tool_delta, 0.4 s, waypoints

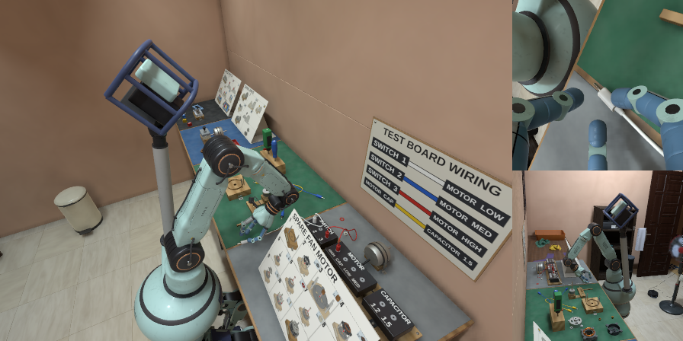R -114 855 714, -70 68 -21, 65 73 20, 30, tips 0 -23 146, 20 12 147, -20 11 147. Base. Camera 899, -5 59 80, 100 9 0

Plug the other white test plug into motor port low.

R499514527500500500501t500500500i500500500m500499500 B500500500
